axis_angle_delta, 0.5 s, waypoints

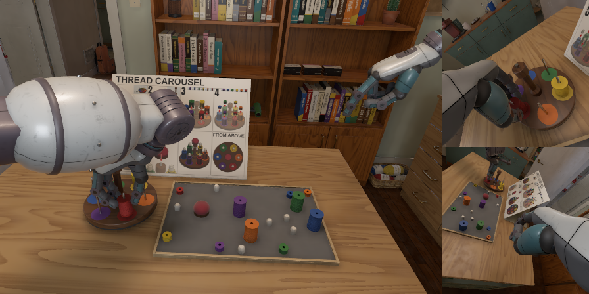R 802 -261 250, 0 0 -100, 39 92 0, 0, tips 44 96 117, 40 136 150, 8 50 80. L 738 363 71, 1 0 -100, -7 -100 0, 23, tips 21 -37 153, 34 -79 154, 9 -81 155. Camera 181 204 530, 86 -10 -50, -10 -99 3

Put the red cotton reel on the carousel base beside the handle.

right position: 0.0 0.0 0.1; thumb: 0.0 0.0 0.0; index: 0.0 0.0 0.0; middle: 0.0 -0.1 0.0
left position: 0.0 0.0 -0.5; rotation: -0.53 -0.84 -0.10 0.1; gripper: 2.5; thumb: 0.0 0.1 0.0; index: 0.0 -0.1 0.0; middle: 0.0 -0.1 0.0
